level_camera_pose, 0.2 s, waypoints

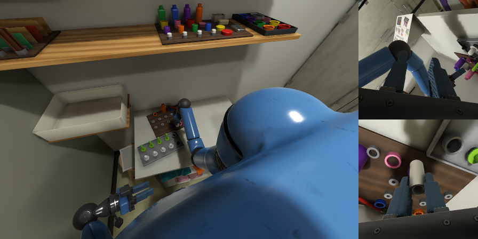R -18 733 542, -22 97 12, -47 1 -88, 24. L -139 617 85, 83 36 43, -56 50 66, 36. Base. Head -38 52. Camera 1638, 0 79 61, 100 0 0
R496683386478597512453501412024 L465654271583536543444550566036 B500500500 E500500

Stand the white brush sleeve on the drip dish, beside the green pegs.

R489682369480597516436500423014
